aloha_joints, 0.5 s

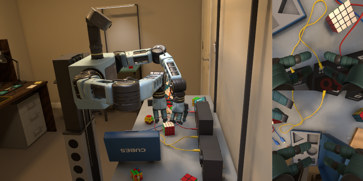R joints 97 44 -98 125 -88 84 -21, 367 -116 197, 0 0 -100, 19 -98 0, 23, tips 19 -20 109, 19 20 109, -19 20 109, -19 -20 109. L joints 98 17 -116 92 -83 66 142, 457 31 114, 1 0 -100, 35 94 0, 23, tips 19 20 109, 19 -20 109, -19 -19 109, -19 20 109. Torso joints 720. Base. Camera 458 -1090 701, -19 93 -32, 98 17 -8
[1.716, 0.288, -2.025, 1.604, -1.445, 1.153, 2.474, 0.21, 0.019, 0.020, 0.109, 0.019, -0.020, 0.109, -0.019, -0.019, 0.109, -0.019, 0.020, 0.109, 1.688, 0.775, -1.718, 2.185, -1.544, 1.472, -0.362, 0.21, 0.019, -0.020, 0.109, 0.019, 0.020, 0.109, -0.019, 0.020, 0.109, -0.019, -0.020, 0.109, 0.720, 0.000, 0.000, 0.000]

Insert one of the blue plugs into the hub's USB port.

[1.789, 0.498, -2.060, 2.006, -1.552, 1.143, 1.887, 0.21, 0.019, 0.020, 0.109, 0.019, -0.020, 0.108, -0.019, -0.019, 0.109, -0.019, 0.020, 0.109, 1.665, 0.678, -1.718, 2.217, -1.570, 1.461, -0.722, 0.21, 0.019, -0.020, 0.109, 0.019, 0.020, 0.109, -0.019, 0.020, 0.109, -0.019, -0.020, 0.109, 0.720, 0.000, 0.000, 0.000]
